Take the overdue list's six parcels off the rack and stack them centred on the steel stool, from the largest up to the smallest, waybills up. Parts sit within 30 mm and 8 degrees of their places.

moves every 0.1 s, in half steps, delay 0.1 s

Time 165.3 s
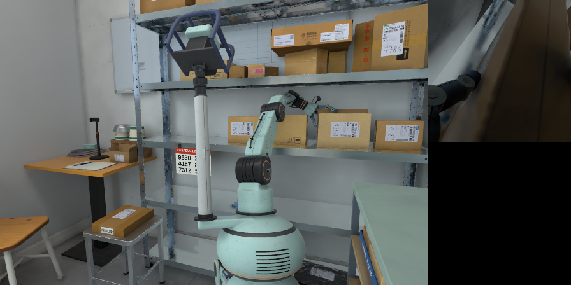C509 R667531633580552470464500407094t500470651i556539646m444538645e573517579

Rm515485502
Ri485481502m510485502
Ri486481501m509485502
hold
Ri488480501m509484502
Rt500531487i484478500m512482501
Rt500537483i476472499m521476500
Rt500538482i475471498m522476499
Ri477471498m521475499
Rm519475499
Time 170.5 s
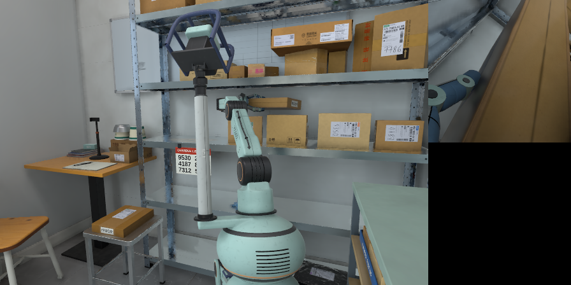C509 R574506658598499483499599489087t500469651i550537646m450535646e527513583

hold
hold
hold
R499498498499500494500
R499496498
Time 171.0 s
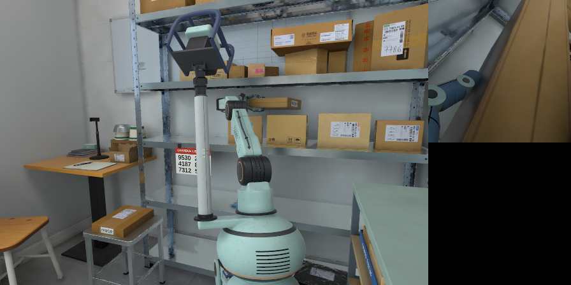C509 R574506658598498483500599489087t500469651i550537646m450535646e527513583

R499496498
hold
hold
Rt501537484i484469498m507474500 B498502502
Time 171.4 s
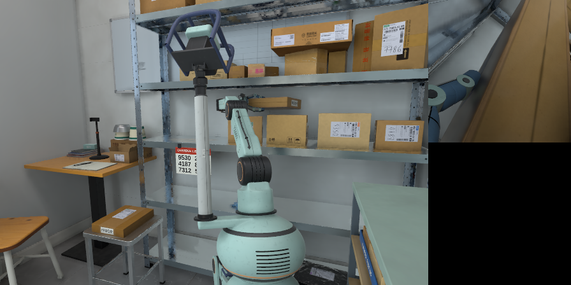C509 R574506658598497483501599489087t500469651i550537646m450535646e527513583

B494505508
B487511517
B480517527
B474522535
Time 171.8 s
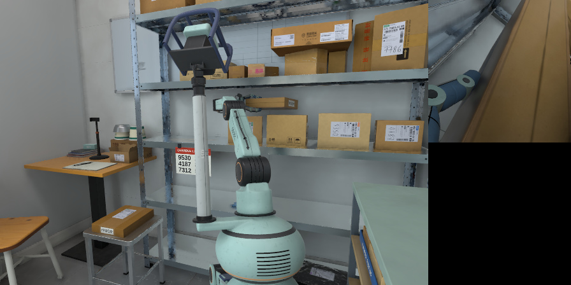C509 R564506654599497487501599489087t500469651i550537646m450535646e520513577

B469526542
B465529548
B461531553
B459533556
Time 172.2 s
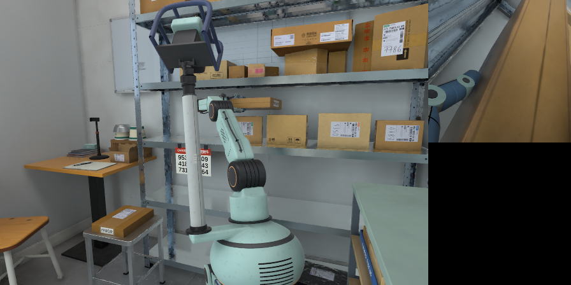C509 R534506640600497501503599489087t500469651i550537646m450535646e502513558

B458534556
B458534555
B459533554
B462530552
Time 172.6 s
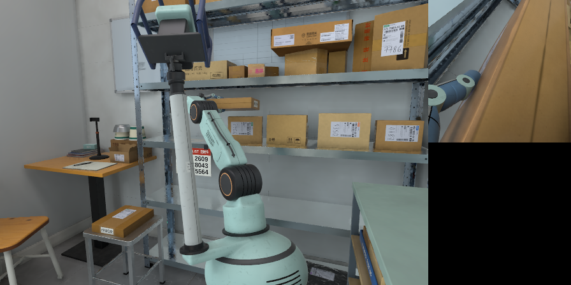C509 R501506617598497518505599490087t500469651i550537646m450535646e483513531

B467527546
B470524541
R500498500500500496500 B476521533
B482516525
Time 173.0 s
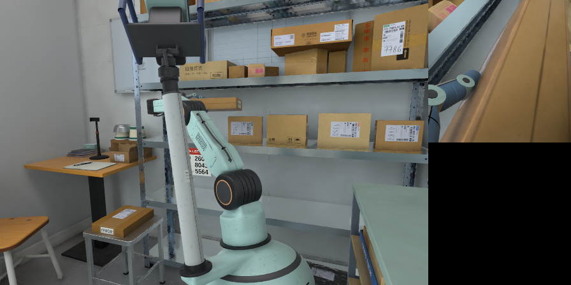C509 R480506597595497530506599491087t500469651i550537646m450535646e473513510

B489510516
hold
hold
R502498502
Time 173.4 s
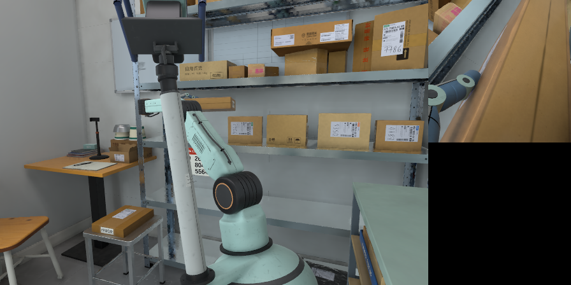C509 R475506593594497533506599490087t500469651i550537646m450535646e471513505

hold
hold
hold
hold
R488510499500498498500
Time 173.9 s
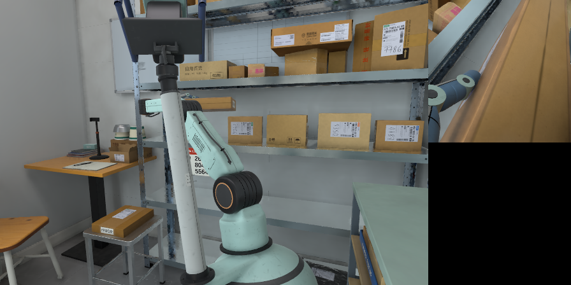C509 R476506593594497533506599490087t500469651i550537646m450535646e471513505

R474528500500496500500
R450554499500492502500
R432574496498488502500
R416592492498484504500
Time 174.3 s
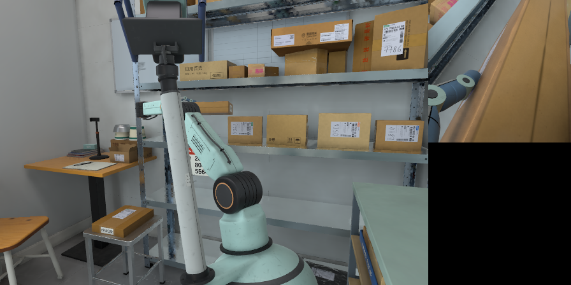C509 R468515593593500537504599490087t500469652i550537646m450535646e467516505

R415596490497482506500
R417596488497484506500
R421592485500484504500
R429584485500484502500
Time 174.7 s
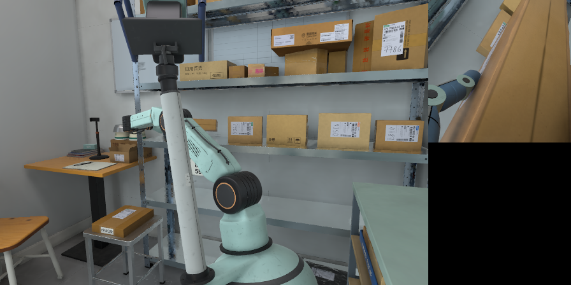C509 R450536592588506548500599487087t500469652i550537646m450535646e458523503

R435582486500484502500
R437580488500484502500
R439580488500484502500
R441582489502482502500
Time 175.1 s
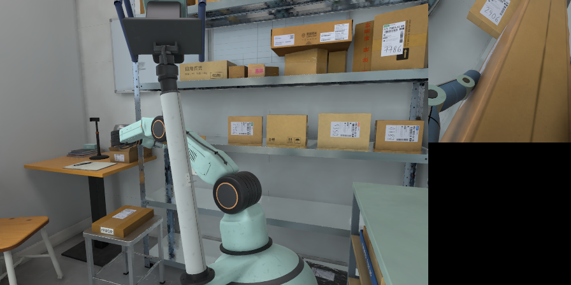C509 R435554590581510558498599486087t500469652i550537646m450535646e451530502

R442582493502480502500
R440586492502480502500
R440588492504478502500
R438594494504474500500
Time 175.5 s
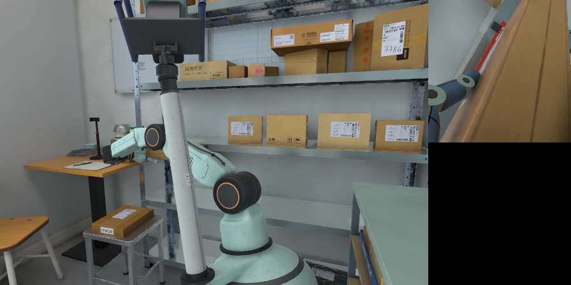C509 R422573588571512569497599486087t500469652i550537646m450535646e445538500

R438596494506472499500
R436600492506472499500
R434606492508468499500
R435610490510464499500
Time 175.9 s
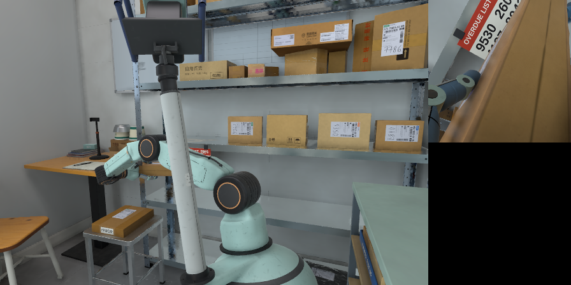C509 R408595588556511582499599488087t500469652i550537646m450535646e440550498

R435614486510462499500
R437614482512460497500
R438614480512458497500
R440612476512456497500
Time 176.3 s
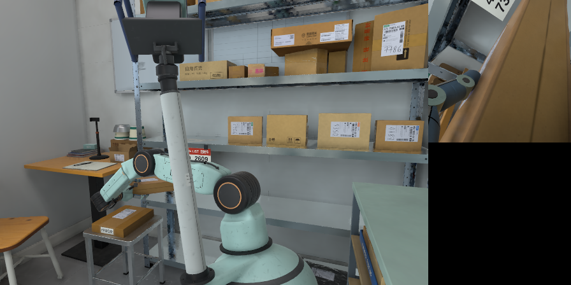C509 R393621585530505595502600494087t500469652i550537646m450535646e435565496

R442610475514456499500
R446602475512458499500
R454586476510464499500
R462568478510470499500
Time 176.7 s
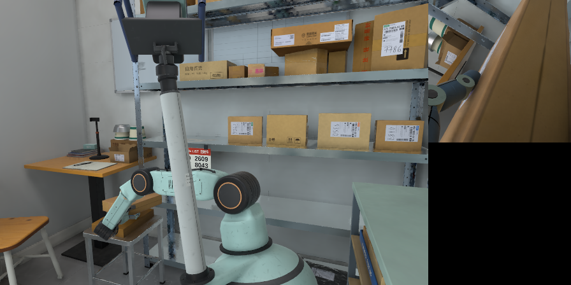C509 R380644580500499600503600501087t500469652i550537646m450535646e434583494

R467556483510476499500
R475542490508484501500
R485536493506490501500
R490530495506494501500
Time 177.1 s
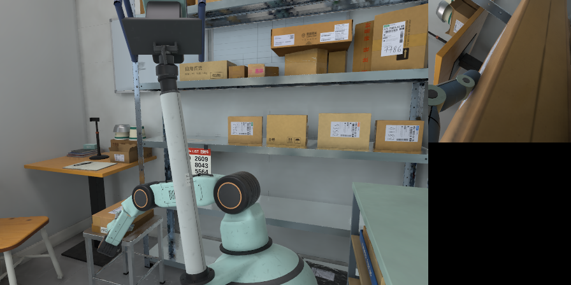C509 R373657577485496599503600505087t500469652i550537646m450535646e436595492

R496522498506496501500
R500512500
hold
hold
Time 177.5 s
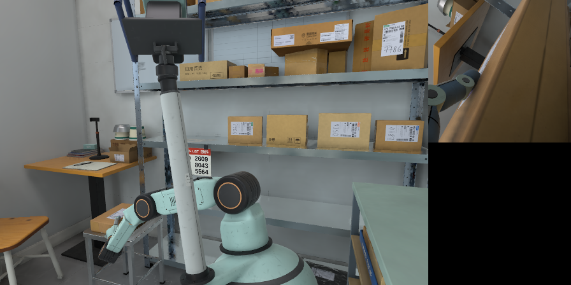C509 R372661576482494598502600506087t500469652i549537646m449534647e437601491

Rt501518494i499492502m498497501
Rt500485500i500500502m500501502
Rt500480501i498499502m502499502
Rt500480501i498496503m503497503
Rt500480499i499495503m501496503
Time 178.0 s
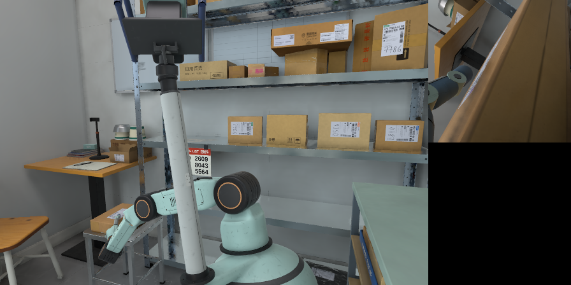C509 R372661576482494598502600507100t500452653i550540648m449536648e437601491

Rt500480497i501495502m499496502
R500498500t500480497i505495502m494497501
Rt500485497i510497500m489500499
Rt500489498i514500498m485503497
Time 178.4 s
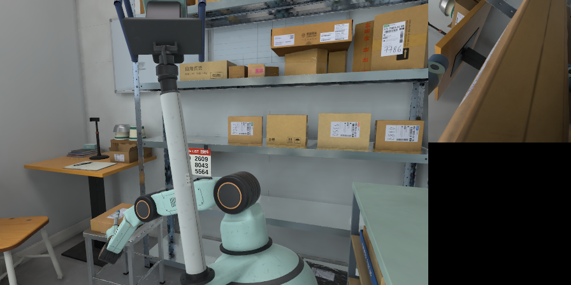C509 R372661576482493598502600507119t500429650i553539650m445535650e437601491

hold
Rt500493499i507506498m495507498
R500502500498500502500t500494498i505508498m498507499
Rt500493498i502509498
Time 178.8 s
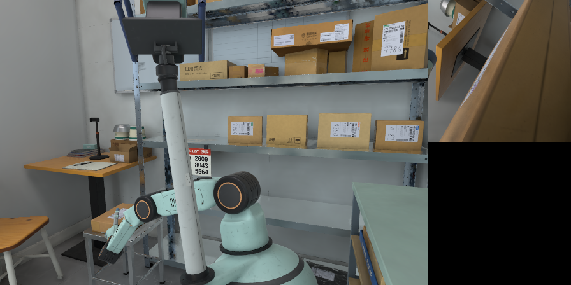C509 R372661576482493598501600507142t500420648i564545647m434542647e437601491

Rt500493497i504503498m497501499
Rt500496499i505497500m496499500
Rt500500499i505493501m496498500
Rt500503501i503494501m497498500
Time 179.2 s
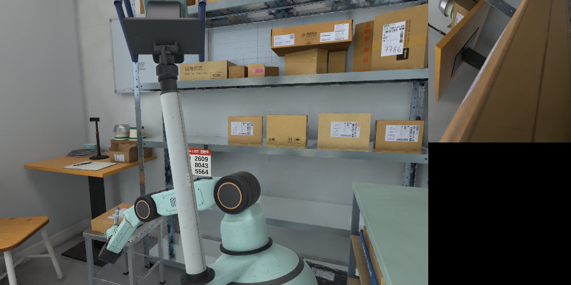C509 R372661576482494598501600507142t500414646i569546646m430543647e437601491

R500502502
Rt500502501i501498500
hold
Ri501499500
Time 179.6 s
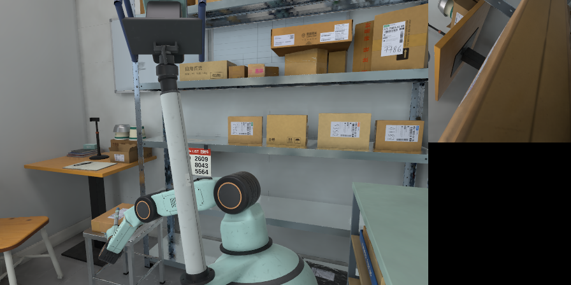C509 R372662577482494598501600506142t500417647i571542647m429541647e437602491

hold
R503502494t500512500i490493500m510494500
R503506484
R507508463t500511499i491495499m509494499
R512506439t500507499i492496499m508495499
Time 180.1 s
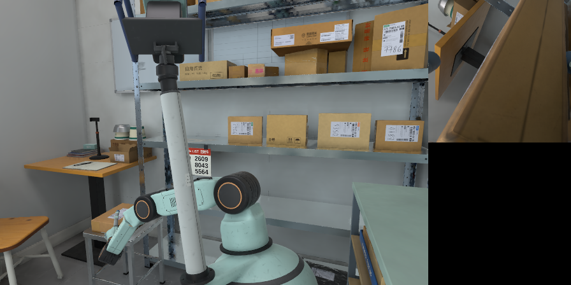C509 R372663572482494598501600506125t500429647i561535647m439535647e436600490

R515504427498500500500t500506500i497498500m503498500
R515502429496498500500i499500500m501500500
R513500445492496497500t500502501i490494501m510494501
R509500467490496495500t500499500i498499500m502499500
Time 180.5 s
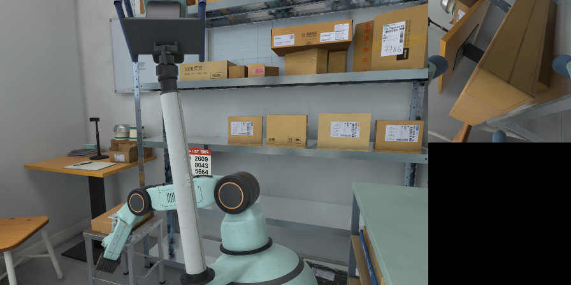C509 R375663558480497598502600503114t500435647i557533647m444533647e432590486

R505500486484494495500t500501501i495497501m505497501
R504500500478490494500t500515501i484491500m516491500
R503500512473488491500t500502499i502501499m498501499
R502502524467486489500t500498499m495503499
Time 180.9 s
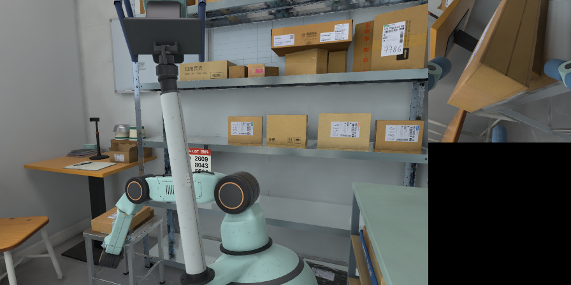C509 R376664557473513596507599489091t500443648i545526648m455526648e431578489

R501502532465484489500
R500500538465482489500
R496500540465482489500i502501500
R492500541469486491500
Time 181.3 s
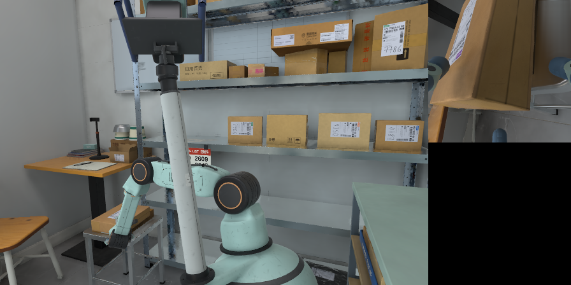C509 R376665564464538585517592466111t500436647i555532646m445532647e436564497

R490498543476490494500
R488498541486492495500
R490496539
R490488541
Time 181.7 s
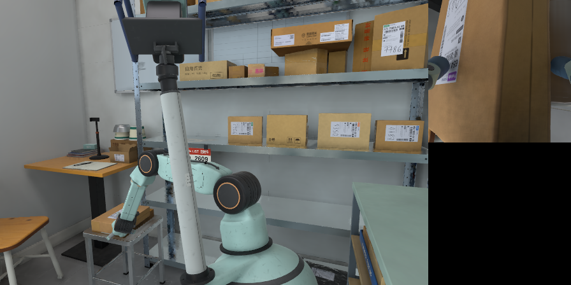C509 R374665573461549578523587456112t500436647i555532647m445532647e440561502

R490480543
R490472541
R490470541
R490474545i500497500m500498500
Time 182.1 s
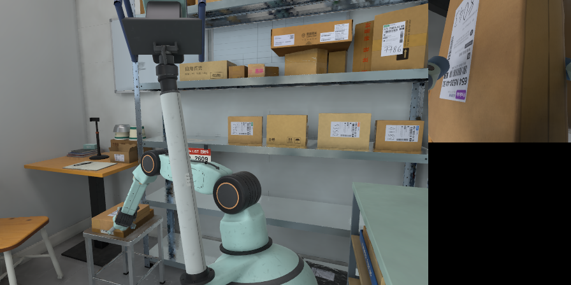C509 R372660582461549578522587456113t500436647i555534646m444534646e442561505

R490484547m500497500
R490492547i500496500
R492496545m500496501
R492496539
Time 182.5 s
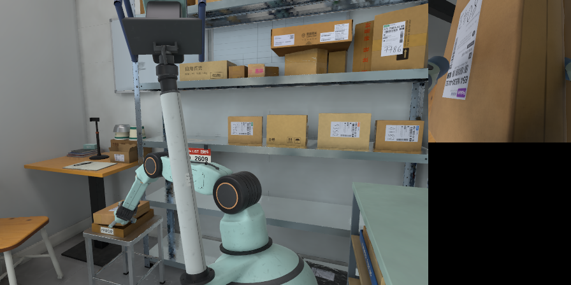C509 R369658592461550578523587456115t500436647i555533646m441535646e444565508

R496498524i501496500m504494501
R501498506500500500500m505494501
R507500493m505494501
R509500487i500497501m506494501
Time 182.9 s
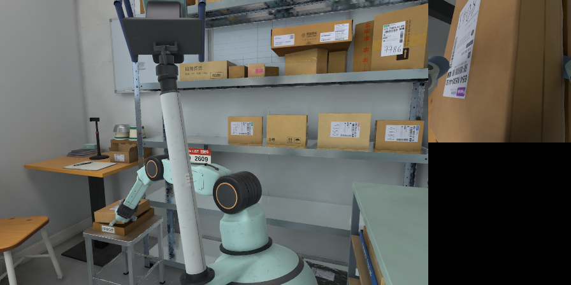C509 R370659595461550577522587456113t500436647i556532646m443532647e444567509

R510500481
R510494479
R512488475i498497500
R515478469
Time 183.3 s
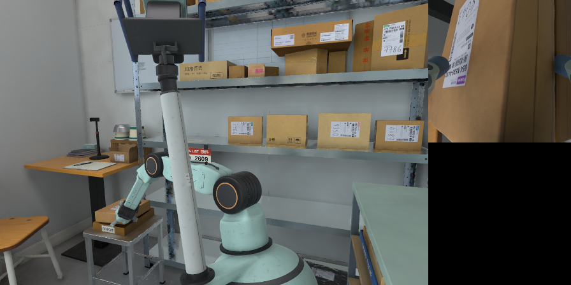C509 R372658590461549578522587456111t500436647i557532647m446530647e444562508

R513474473m501498500
Ri499500500m499500500
R502500498i500502500m498503500
hold
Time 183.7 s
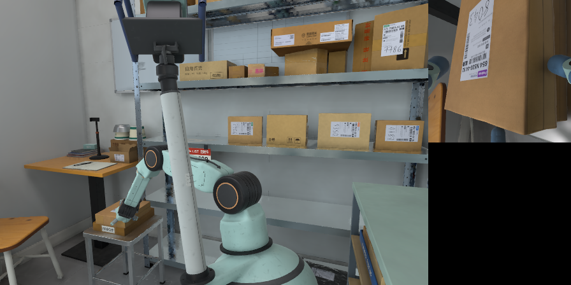C509 R373655587461550578523587456110t500436647i555530647m446530647e444557507

Ri500502500
R500500502m499501499
R497500508
R495502512
R493500513
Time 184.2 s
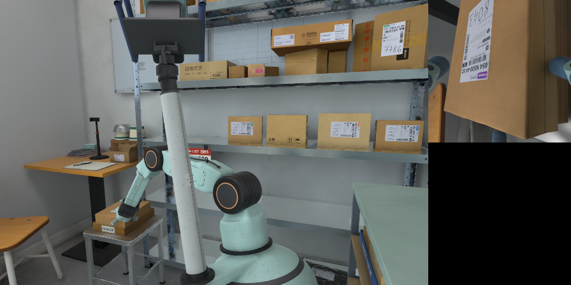C509 R373655588461550577522587456111t500436647i555532647m445532646e444558507

R493500509
hold
hold
hold
R499500508
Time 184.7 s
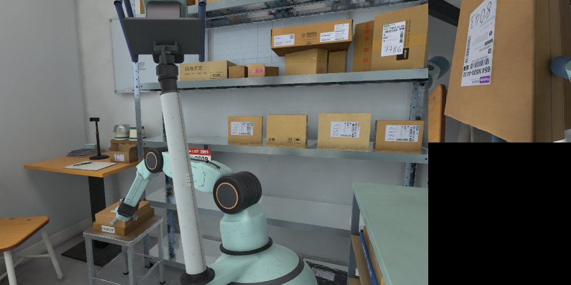C509 R372655590461550578523587456112t500436647i556532647m445532646e444559508

R499500516
R496500520i499499500
R496500520m501500501
Ri498498500
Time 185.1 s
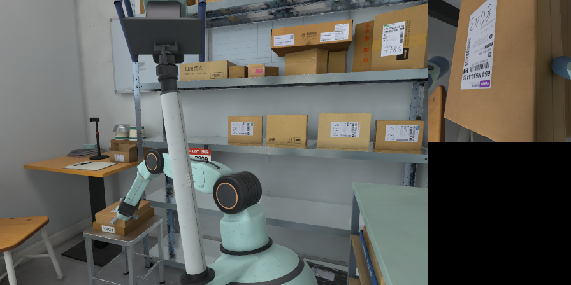C509 R372655592461550577523587455114t500436647i556533646m442533646e445560509

Rm503499501
R500500504i498498501
Ri498498501m504499501
Rm505498501
Ri498497501
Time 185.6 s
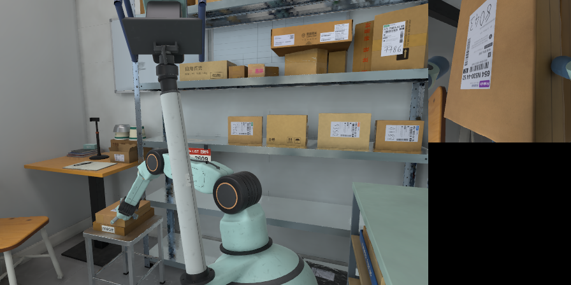C509 R372655593461550577523587456114t500436647i556533647m443532646e445561509

Rm505498501
hold
Ri497498500m505499501
Ri496498500
Rm505499500
Ri496499500
R500498498t500493500i503503501m498502501
R505494488t500486500i511508501m489507501
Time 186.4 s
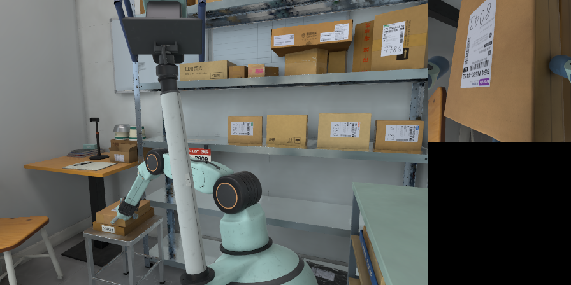C509 R372655593461550577523587456112t500436647i556531647m445532647e445561509

R514490477i513509500m487508500
R523478468500498498500i508505499m491505499
R529466465502496496500
R537450467505492492500
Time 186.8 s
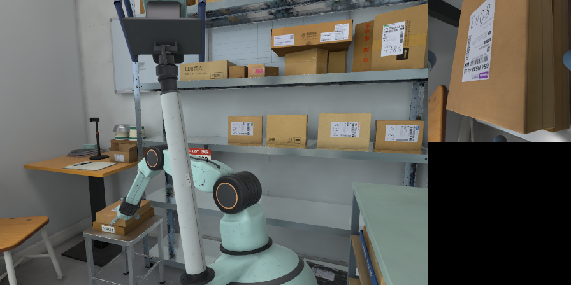C509 R375651588460550577524587456140t500422647i568539647m433539647e446551507

R545436472507488487500
R553420487508484481500
R558408501506482476500
R565396516507478470500
